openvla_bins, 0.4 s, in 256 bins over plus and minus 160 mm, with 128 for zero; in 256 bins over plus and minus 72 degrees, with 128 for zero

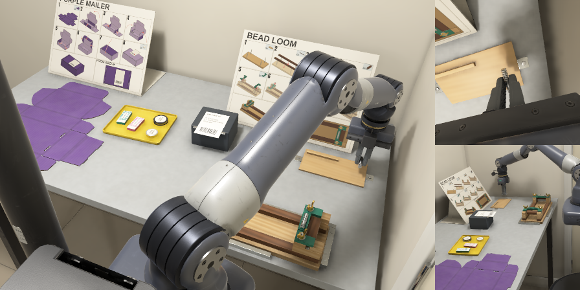R 402 42 1106, -2 77 63, 92 26 -29, 9. Base. Camera 789, 2 -77 -64

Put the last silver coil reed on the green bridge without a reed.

66 105 78 128 128 128 0 128 128 128
